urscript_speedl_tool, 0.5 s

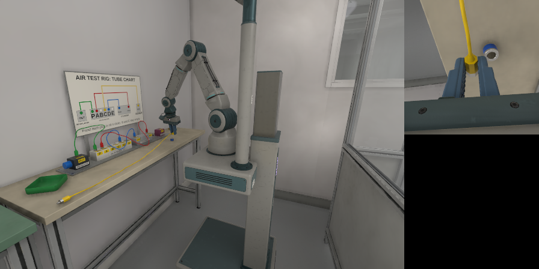R -199 304 1221, 6 97 22, -90 -4 43, 15. Base. Camera 376, 0 25 97, 100 1 0

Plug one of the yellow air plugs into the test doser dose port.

speedl(in_tool([-0.063, 0.064, -0.080, -0.06, 0.67, 0.21]), a=5)
rq_move(255)
set_base([0.000, 0.000, 0.000])
